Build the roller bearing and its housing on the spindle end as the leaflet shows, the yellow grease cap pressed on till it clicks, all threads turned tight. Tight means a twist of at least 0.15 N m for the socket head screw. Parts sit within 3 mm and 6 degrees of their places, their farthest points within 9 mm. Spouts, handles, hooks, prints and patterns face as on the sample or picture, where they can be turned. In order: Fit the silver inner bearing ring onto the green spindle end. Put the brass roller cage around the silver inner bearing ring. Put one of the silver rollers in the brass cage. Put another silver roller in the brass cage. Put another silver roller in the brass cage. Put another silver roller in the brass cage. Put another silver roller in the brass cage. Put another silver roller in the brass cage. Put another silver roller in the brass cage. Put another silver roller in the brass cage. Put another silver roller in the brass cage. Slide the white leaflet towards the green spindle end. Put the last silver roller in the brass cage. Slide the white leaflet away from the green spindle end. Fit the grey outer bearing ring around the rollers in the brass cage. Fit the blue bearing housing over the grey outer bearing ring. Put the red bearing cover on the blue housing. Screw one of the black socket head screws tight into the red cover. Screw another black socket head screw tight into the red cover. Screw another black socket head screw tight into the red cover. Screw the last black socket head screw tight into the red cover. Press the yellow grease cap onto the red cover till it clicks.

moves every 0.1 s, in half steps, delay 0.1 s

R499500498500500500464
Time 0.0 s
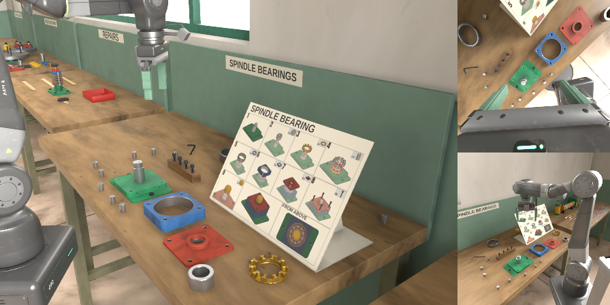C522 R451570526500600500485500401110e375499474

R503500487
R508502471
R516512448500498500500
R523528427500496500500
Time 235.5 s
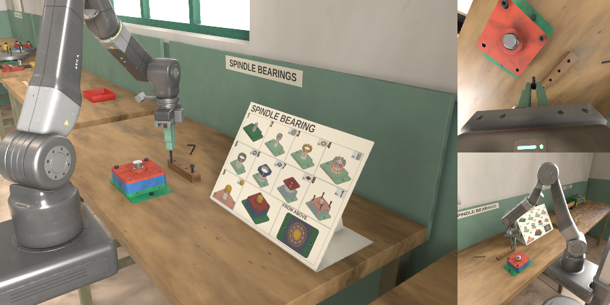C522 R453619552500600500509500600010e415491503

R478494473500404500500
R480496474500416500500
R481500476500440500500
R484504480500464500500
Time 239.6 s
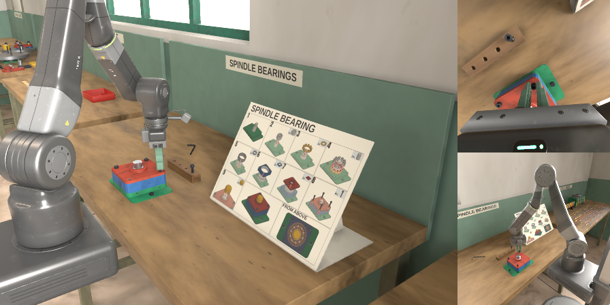C522 R446631543500600500514500401010e415493507

R499504498500616500500
R499502498500614500500
R499502498500614500500
R499502498500614500500
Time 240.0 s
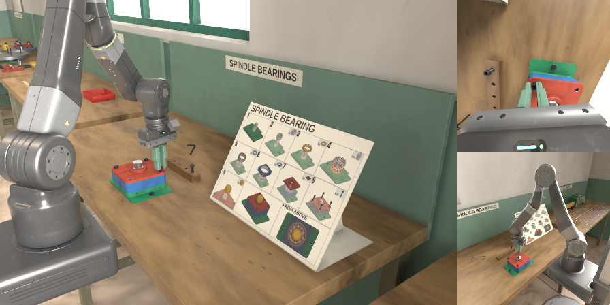C522 R446631543500600500426500433010e415494507

R499502498500614500500
R499502498500606500510
R499502498500566500509
R499502498500524500500
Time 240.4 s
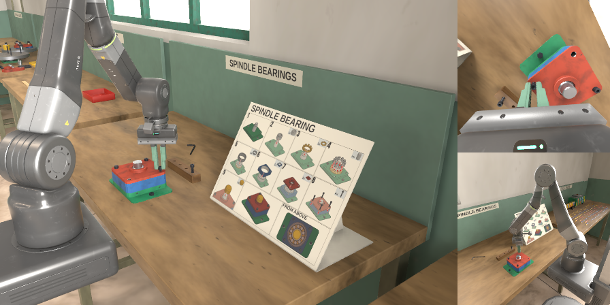C522 R446631543500600500400500506010e415493507

hold
hold
hold
R499498498500492500500
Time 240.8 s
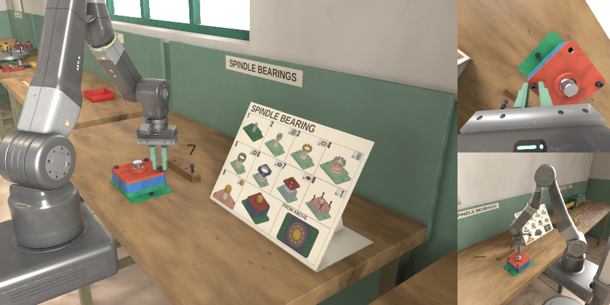C522 R446632543500600500401500510019e415494507

R499498498500452500500
R501498498500410500500
R501500498500392500500
R499500498500388500500
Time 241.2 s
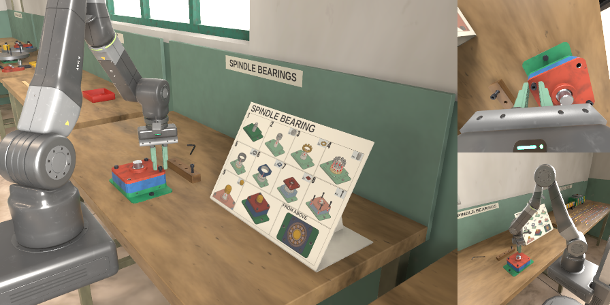C522 R446632543500600500406500465019e415494507

R499498498500386500500
R499498498501386502500
R499500498501388502500
R499500498500388500500
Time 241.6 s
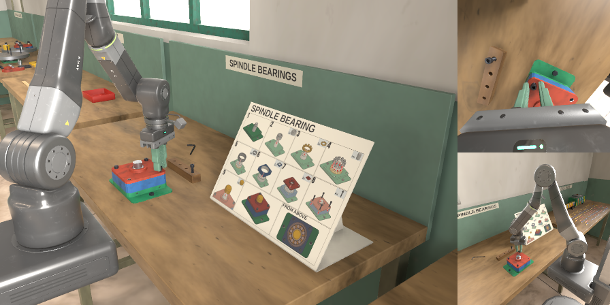C522 R446632543500600500457500410019e415494507

R499498498500386500500
R499498498500386500500
R499500498500388500500
R499500498500388500500
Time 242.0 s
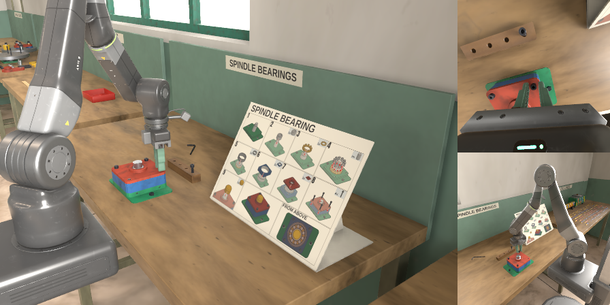C522 R446632543500600500550500413019e415494507

R499498498500388500500
R499498498500388500500
R499500498501386502500
R501500498501386502500
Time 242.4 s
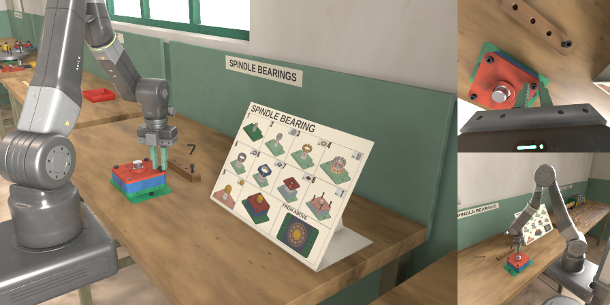C522 R446632543500600500598500482019e415494507

R501498498500388500500
R499498498500388500500
R498500499500386500500
R499500498502388499500
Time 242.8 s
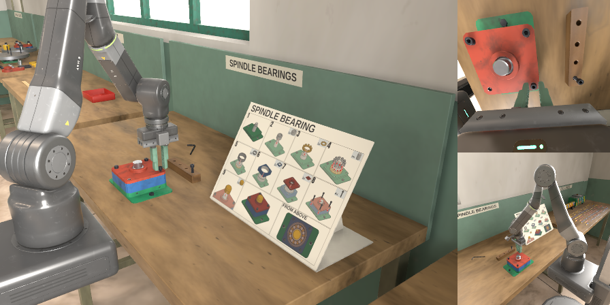C522 R446632543500600499578500563019e415494507

R499498498502388499500
R499498498500386500500
R499500498500386500500
R500500500500388500500
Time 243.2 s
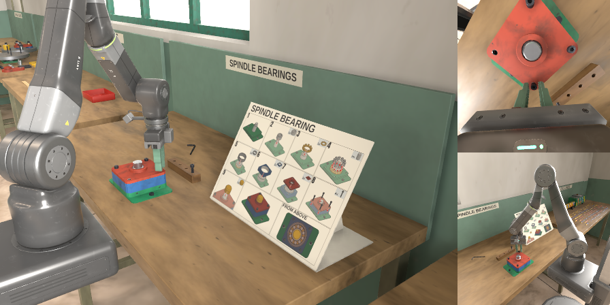C522 R446632543500600500513500599019e415494507

R501498498500388500500
R499498498500396500481
R499498498500436500500
R499500498500478500500
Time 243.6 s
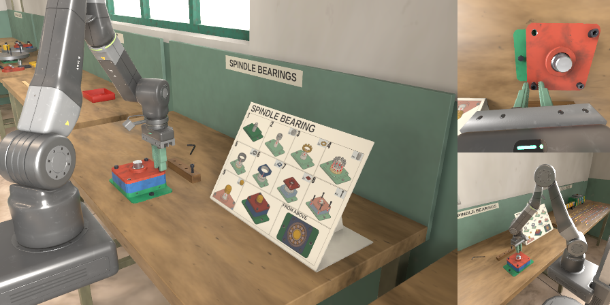C522 R446632543500600500431500572019e415494507

hold
hold
hold
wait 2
R499500498502548499500
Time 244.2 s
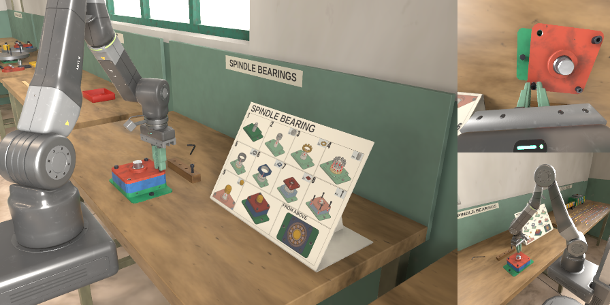C522 R446632543500600500428500569012e415494507

R499500498502596499500
R499500498500610500500
R499500498500612500500
R499500498500612500500
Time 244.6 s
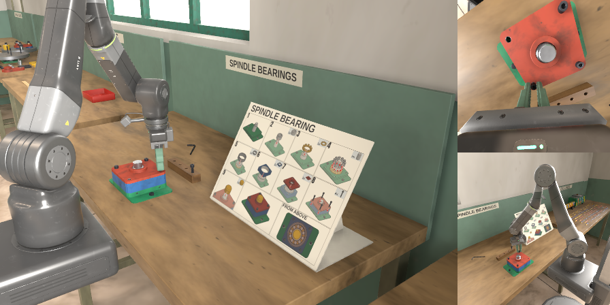C522 R446632543500600500487500599012e415494507

R499500498500612500500
R499500498500612500500
R499500498500612500500
R499500498500614500500
